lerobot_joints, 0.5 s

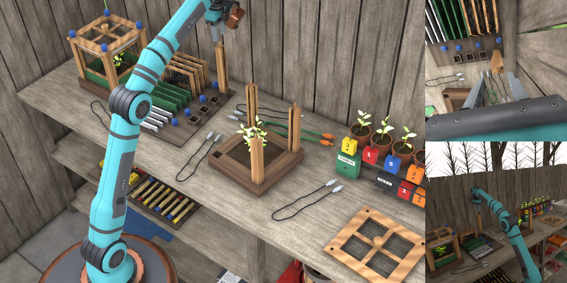R joints -3 24 46 0 109 83, 852 35 1160, 0 0 -100, 99 17 0, 46. Base. Camera -479 -1197 2298, 51 52 -69, 65 -76 -9
{"j1.pos": -2.6, "j2.pos": 24.3, "j3.pos": 46.2, "j4.pos": -0.2, "j5.pos": 109.4, "j6.pos": 82.8, "grip.pos": 41, "forward.pos": 0.0, "left.pos": 0.0, "turn_left.pos": 0.0}

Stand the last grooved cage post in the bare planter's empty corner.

{"j1.pos": -3.0, "j2.pos": 24.5, "j3.pos": 46.6, "j4.pos": -0.2, "j5.pos": 108.9, "j6.pos": 87.3, "grip.pos": 41, "forward.pos": -0.1, "left.pos": -0.1, "turn_left.pos": 0.0}
